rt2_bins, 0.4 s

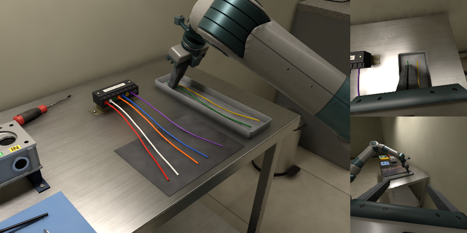R 578 -169 308, 18 93 -32, 97 -23 -12, 128. L 699 434 26, 39 13 -91, 31 -95 0, 3. Base. Camera -176 893 542, 74 -40 -55, -46 -89 3

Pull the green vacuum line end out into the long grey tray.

0 128 128 128 128 128 128 0 128 128 128 128 128 128 222 128 128 128
